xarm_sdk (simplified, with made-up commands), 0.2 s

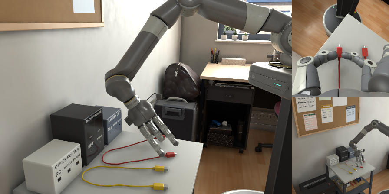R 509 -77 29, -58 7 -81, -2 100 10, 9, tips 0 -20 156, 30 126 155, 0 13 160, -30 127 155. Base. Camera 740 754 468, -19 -93 -30, -98 20 1
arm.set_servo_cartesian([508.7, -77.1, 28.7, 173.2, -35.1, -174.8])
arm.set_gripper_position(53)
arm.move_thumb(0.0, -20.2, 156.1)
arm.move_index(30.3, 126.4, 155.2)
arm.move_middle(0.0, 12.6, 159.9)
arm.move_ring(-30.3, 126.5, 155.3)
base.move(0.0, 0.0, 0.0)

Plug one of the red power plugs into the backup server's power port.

arm.set_servo_cartesian([509.7, -75.1, 32.6, 173.2, -35.1, -176.1])
arm.set_gripper_position(0)
arm.move_thumb(0.0, -10.5, 151.6)
arm.move_index(30.3, 125.8, 155.6)
arm.move_middle(0.0, -6.1, 147.8)
arm.move_ring(-30.3, 125.8, 155.5)
base.move(-0.1, 0.0, 0.0)
